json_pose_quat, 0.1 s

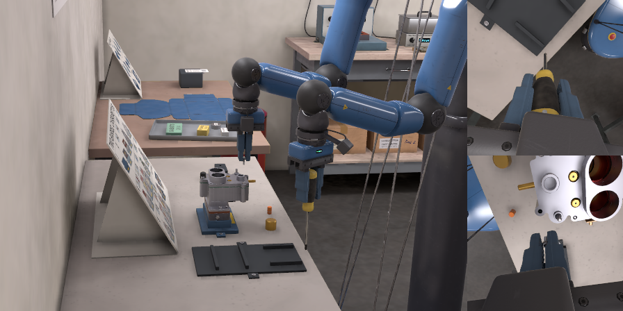R 487 -122 170, 0 0 -100, 94 -33 0, 7. L 499 216 177, 0 0 -100, -98 -20 0, 29. Base. Camera 1352 1521 746, -43 -85 -30, -89 45 2
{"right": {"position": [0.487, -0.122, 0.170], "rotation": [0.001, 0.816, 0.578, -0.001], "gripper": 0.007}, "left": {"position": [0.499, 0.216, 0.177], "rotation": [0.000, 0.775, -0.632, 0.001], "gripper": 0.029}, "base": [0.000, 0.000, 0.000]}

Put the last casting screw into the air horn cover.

{"right": {"position": [0.492, -0.100, 0.169], "rotation": [-0.001, 0.816, 0.578, 0.000], "gripper": 0.000}, "left": {"position": [0.499, 0.216, 0.178], "gripper": 0.000}}
